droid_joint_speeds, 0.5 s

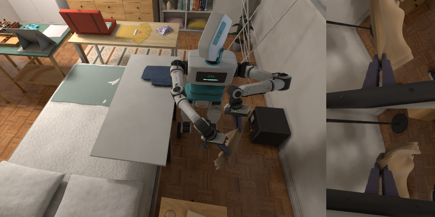R joints 97 -2 -70 28 -75 76 58, 658 78 1086, 16 64 -75, -41 -65 -64, 7. L joints 119 26 -97 98 -89 102 40, 505 161 1087, 35 29 -89, -39 -82 -42, 7. Torso joints 335. Base. Camera 1093 -192 2039, -59 -10 -80, -11 99 -4

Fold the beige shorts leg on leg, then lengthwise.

[-0.01, 0.03, 0.00, 0.07, -0.01, -0.01, 0.04, 0.96, 0.01, 0.00, 0.00, 0.02, 0.00, 0.00, 0.01, 0.96, 0.000, -0.010, 0.000, 0.000]
